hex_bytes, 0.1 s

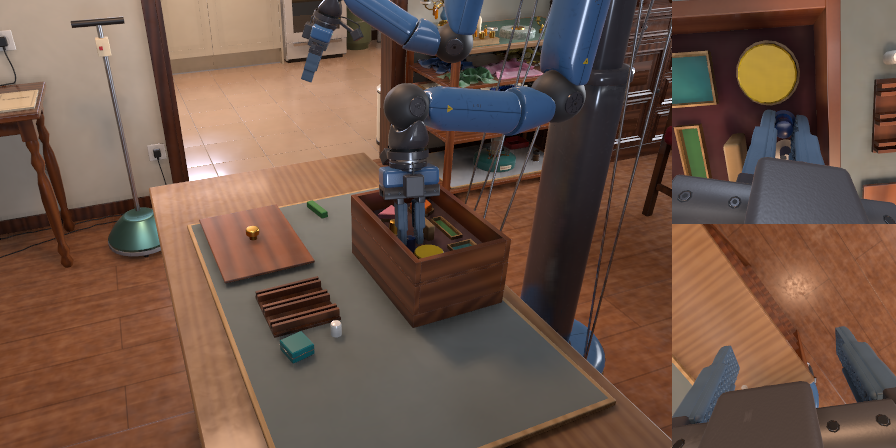R -76 414 1538, -34 94 3, 9 0 100, 94. L 119 531 882, 4 96 -28, -99 0 -13, 18. Base. Camera 1436, -1 50 87, 100 2 0

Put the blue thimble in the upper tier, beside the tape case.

800800800800800800000800800800800800800A76800800800
